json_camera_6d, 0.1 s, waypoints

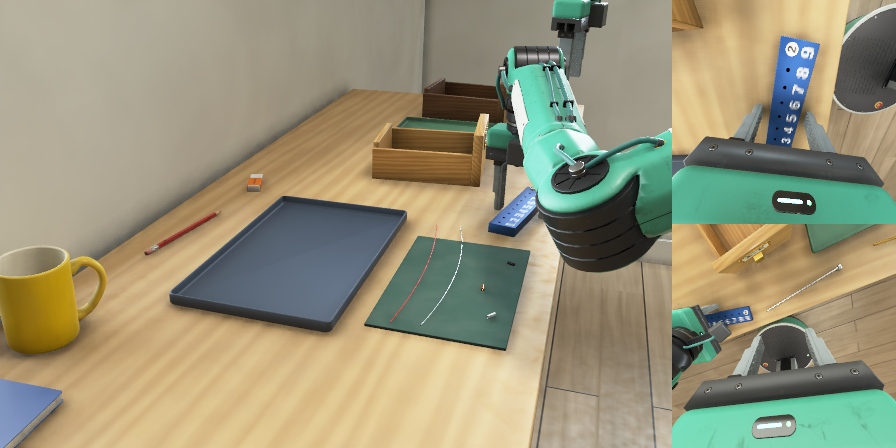R 387 -251 1197, 0 92 39, 53 -33 78, 60. L 288 -29 1120, 1 92 40, 85 20 -49, 60. Camera 1233, -1 -92 -39
{"right": {"position": [0.387, -0.251, 1.197], "rotation": [-0.851, -0.206, 0.483, 0.525, -0.332, 0.784], "gripper": 0.060}, "left": {"position": [0.288, -0.029, 1.120], "rotation": [0.527, -0.344, 0.777, 0.850, 0.198, -0.489], "gripper": 0.060}}

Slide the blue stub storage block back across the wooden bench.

{"right": {"position": [0.387, -0.252, 1.197], "rotation": [-0.854, -0.204, 0.479, 0.521, -0.333, 0.786], "gripper": 0.060}, "left": {"position": [0.288, -0.029, 1.120], "rotation": [0.522, -0.357, 0.775, 0.853, 0.199, -0.482], "gripper": 0.020}}
